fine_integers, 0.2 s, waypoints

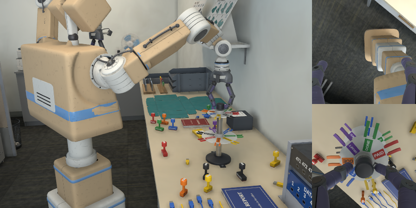R 485 -335 254, 1 0 -100, 24 -97 0, 38, tips 0 -27 146, 0 27 146. L 266 249 413, 0 0 -100, 0 -100 0, 126, tips 0 75 146, 0 -74 147. Base. Camera -501 -1069 635, 62 72 -29, 75 -66 -3
48534,-33549,25395,-31143,-3800,-90,3790,0,-2740,14583,0,2710,14633,26557,24918,41253,-31409,-15,35,12610,0,7456,14602,0,-7403,14656,0,0,0

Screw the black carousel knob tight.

48460,-33583,25372,-30847,-5695,-71,3813,0,-2749,14581,0,2652,14627,26552,24947,41241,-31405,-13,28,12610,0,7457,14601,0,-7403,14656,-19,-16,-5
